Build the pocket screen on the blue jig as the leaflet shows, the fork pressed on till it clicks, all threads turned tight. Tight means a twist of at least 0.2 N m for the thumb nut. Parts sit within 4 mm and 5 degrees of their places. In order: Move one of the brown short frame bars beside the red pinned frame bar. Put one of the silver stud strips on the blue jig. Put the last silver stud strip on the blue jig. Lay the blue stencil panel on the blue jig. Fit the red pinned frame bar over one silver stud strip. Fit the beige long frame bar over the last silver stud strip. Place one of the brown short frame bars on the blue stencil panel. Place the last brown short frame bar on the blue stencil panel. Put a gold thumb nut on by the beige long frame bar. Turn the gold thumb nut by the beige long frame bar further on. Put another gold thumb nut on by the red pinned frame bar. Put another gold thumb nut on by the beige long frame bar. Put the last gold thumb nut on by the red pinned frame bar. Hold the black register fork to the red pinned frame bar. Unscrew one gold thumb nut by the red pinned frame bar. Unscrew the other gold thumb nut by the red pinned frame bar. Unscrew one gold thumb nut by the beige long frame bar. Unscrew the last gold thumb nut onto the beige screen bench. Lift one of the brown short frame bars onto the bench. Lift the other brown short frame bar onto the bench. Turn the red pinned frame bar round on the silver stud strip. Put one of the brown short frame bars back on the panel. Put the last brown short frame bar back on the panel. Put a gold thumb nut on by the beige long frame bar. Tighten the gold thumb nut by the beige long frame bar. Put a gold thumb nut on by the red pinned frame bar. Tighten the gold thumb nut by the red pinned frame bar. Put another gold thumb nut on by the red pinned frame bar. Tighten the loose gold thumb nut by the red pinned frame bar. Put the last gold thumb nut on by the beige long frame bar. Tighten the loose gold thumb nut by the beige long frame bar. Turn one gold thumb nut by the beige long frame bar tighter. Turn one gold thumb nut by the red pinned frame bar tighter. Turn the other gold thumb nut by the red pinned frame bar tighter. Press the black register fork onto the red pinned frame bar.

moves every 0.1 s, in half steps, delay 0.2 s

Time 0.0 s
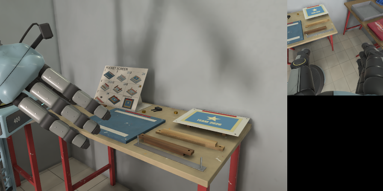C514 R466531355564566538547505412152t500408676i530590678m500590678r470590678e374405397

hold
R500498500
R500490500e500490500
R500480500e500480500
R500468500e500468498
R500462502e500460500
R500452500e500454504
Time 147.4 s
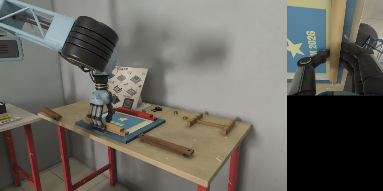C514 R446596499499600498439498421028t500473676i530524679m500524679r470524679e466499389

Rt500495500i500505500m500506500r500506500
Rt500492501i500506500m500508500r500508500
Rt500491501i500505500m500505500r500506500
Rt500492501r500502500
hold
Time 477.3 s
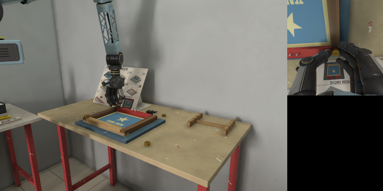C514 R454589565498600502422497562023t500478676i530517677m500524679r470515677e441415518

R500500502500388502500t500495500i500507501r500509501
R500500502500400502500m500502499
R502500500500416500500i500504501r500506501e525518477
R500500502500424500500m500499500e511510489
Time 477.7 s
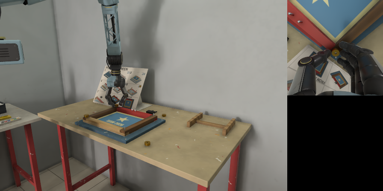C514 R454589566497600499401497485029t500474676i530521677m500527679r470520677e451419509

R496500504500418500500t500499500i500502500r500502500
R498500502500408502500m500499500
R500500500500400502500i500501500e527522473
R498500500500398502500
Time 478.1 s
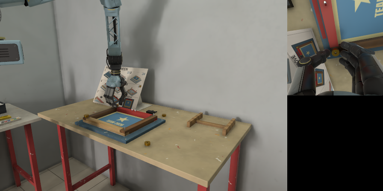C514 R454589566498600498427497432031t500473676i530525678m500527678r470525678e455423505

R496502500500396500500
R498500500500398500500
R498500498502400500500
R498500500500404502500
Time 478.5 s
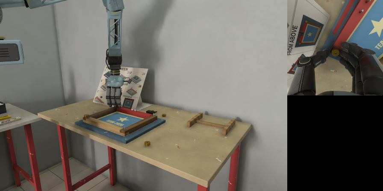C514 R453589567499600496490496401031t500472676i530526678m500526678r470526678e461427500

R498500500500404500500
R498500500500404500500e512512483
R498500498500406502500
R498500496500406502500
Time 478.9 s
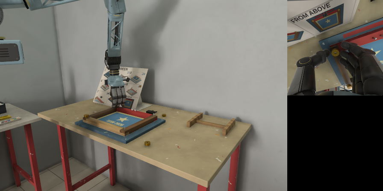C514 R453589566502600497556497417031t500472676i530526678m500526678r470526678e465431495

R500500498500406500500
R500500498500408500500
R498500498500410500500
R498500498500410502500
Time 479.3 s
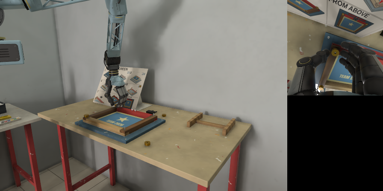C514 R453589566503600499597497478031t500472676i530526678m500526678r470526678e468435490

R500500496500410502500
R500500498500412500500
R500502498500414500500
R502502498500416500500
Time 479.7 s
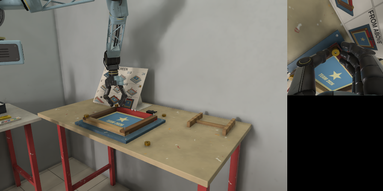C514 R453589566503600500594497533031t500472676i530526678m500526678r470526678e470437487

R502502498500436502500
R500500500500468500500
hold
hold
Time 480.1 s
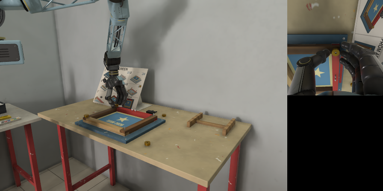C514 R453589565502600502563497578031t500472676i530526678m500526678r470526678e472439484

hold
R500500498500520500500t500502500i500499500m500498500r500498500
R500500500500542500500t500505500i500496500m500495500r500495500e492488513
R498500502500564500500m500495500e483476528
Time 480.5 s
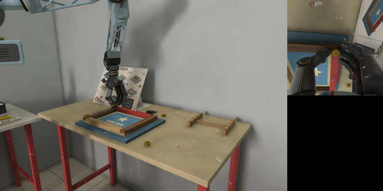C514 R453589566502600502560497580031t500472676i530526678m500526678r470526678e472439484

R498500502500578500500t500505500i500496500m500495500r500495500
R500500500500586500500t500505500i500496500m500499500r500496500
R500498500500588500500t500501500i500499500r500501500
R500498500500588500500t500503499m500496499r500499500
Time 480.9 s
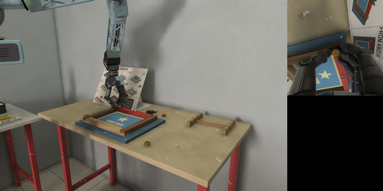C514 R453590566503600501586497550024t500476676i530522678m500523679r470521678e469435488

R500500504500590498500t500508497i500498499m500493498r500498499
R502500504500590498500t500512495i500495498m500492497r500494498
R502500502500592498500r500495498e483482524
R502498500500594500500t500511496i500496499m500491497r500496499
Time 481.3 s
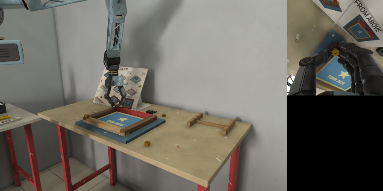C514 R453589566503600499599497490021t500478676i530521678m500522679r470520678e467433492

R502498500500596500500
R502498498500596500500
R504498498500598498500r500499500e479480524
R504498498500598498500
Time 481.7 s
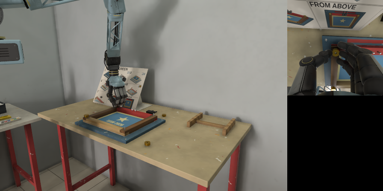C514 R453590567502600497572497431019t500480675i530516676m500522678r470515676e464430496

R504498498500600498500i500499500
R504498498500602500500e477478523
R504498496500604500500
R504498496500606500500t500511496m500490497
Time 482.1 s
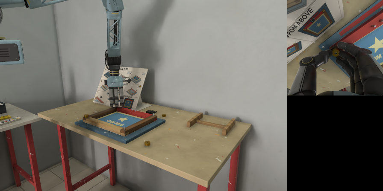C514 R453590567500600497512497401019t500480675i530515676m500522678r470514676e460427501

R504498496500608500500r500499500
R503498494500612500500
R503498494500614498500e459472538
R501498494500616498500
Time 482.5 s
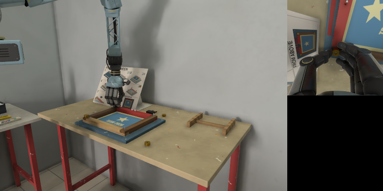C514 R454590567497600498441497419019t500480675i530514676m500523678r470514676e455423506

R500498496500616500500
R500498496500620500500t500509497e457480539
R498498496500622500500
R496498498498616500500t500508497m500488497
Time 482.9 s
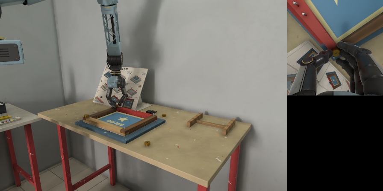C514 R454590566497600500401497487019t500481675i530514676m500523679r470513676e447418513

R496498498498602500500t500508497r500501500
R498498498500590500500t500507497i500501500m500489497
R498498498500564500500t500507498i500501501
R498498498500532500500t500506498m500490497
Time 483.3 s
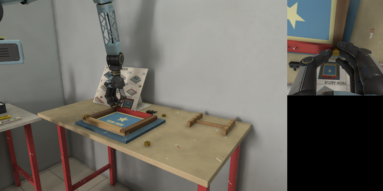C514 R454590566498600502422497563019t500481675i530514676m500523679r470513676e439415520

Rr500501501
hold
hold
R500498500500490500500t500504499m500494498e507500493
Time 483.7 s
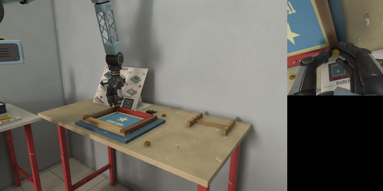C514 R454590565498600503444497583019t500480675i530516677m500523679r470514676e436414523

R500498500500474500500t500501500m500498500e518502484
R500498500500440500500t500499500m500501500
R500498500500406500500i500501500r500501500
R502498502500386500500t500499499i500502500m500501499
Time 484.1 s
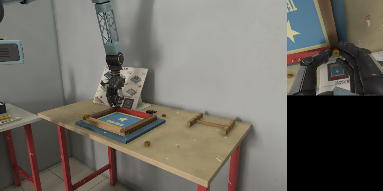C514 R454590565498600503438497578020t500480676i530516677m500523679r470515677e438414521

R502500502500382500500r500502499
R502500502500384500500t500497499i500504500m500503499r500504499
R500500502500390500500t500494500i500507500m500505500r500508500
R500500502500402502500i500507501m500503500r500508502
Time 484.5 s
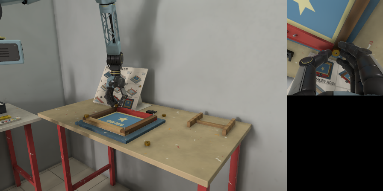C514 R454589566497600500400497507024t500478675i530517677m500525679r470516676e449418512

R500500502500414502500i500506501m500499500r500507502e525518477
R500500502500420500500
R498500502500412500500
R496500500500402500500t500499500e525520475
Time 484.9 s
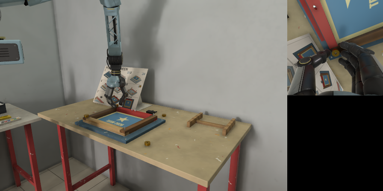C514 R454589566497600498414497448032t500473676i530524678m500528678r470524678e454421507

R500500498500396502500i500501500r500501500
R498500500500396502500
R498502500500400500500e521520478
R498500500500402500500
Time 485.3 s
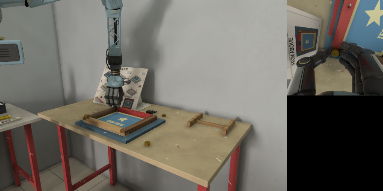C514 R454589566499600497465497406031t500472676i530525678m500526678r470525678e458425502

R496500500500402500500
R498500500500402502500
R500500498500404502500
R500500498500404500500e514512482
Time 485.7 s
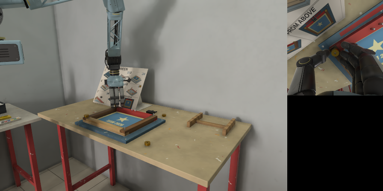C514 R453589566501600497534496406031t500472676i530526678m500526678r470526678e463429498

R498500498502406500500
R496500498500406500500
R498500498500408502500
R500500498500410502500
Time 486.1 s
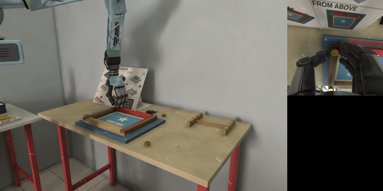C514 R453589566503600498586497449031t500472676i530526678m500526678r470526678e466432493

R500500498500412500500
R500500498500412500500
R500500498500412500500
R500502496500414502500
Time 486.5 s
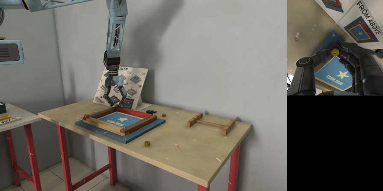C514 R453589566503600500599497510031t500472676i530526678m500526678r470526678e469435489

R500500498500414500500
R502502498500422500500
R500502500500450500500
hold
